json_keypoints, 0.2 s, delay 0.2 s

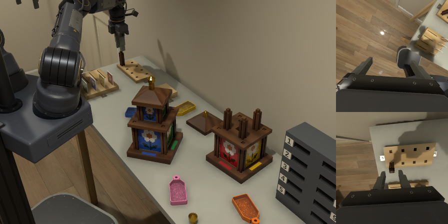R 624 68 114, 0 0 -100, -38 -92 0, 36. L 401 384 334, 0 0 -100, 0 -100 0, 110. Base. Camera -635 -1119 885, 67 49 -56, 57 -82 -4
{"right": {"points": [624.3, 67.9, 233.7, 634.9, 94.2, 113.8, 613.4, 42.4, 113.6]}, "left": {"points": [400.9, 383.9, 453.7, 400.6, 318.8, 333.8, 400.6, 448.8, 333.7]}, "base": [0.0, 0.0, 0.000]}

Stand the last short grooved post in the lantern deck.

{"right": {"points": [623.6, 68.0, 201.9, 635.2, 93.6, 81.9, 613.3, 42.0, 81.9]}, "left": {"points": [400.9, 383.7, 453.8, 400.7, 318.6, 333.8, 400.7, 448.6, 333.7]}}
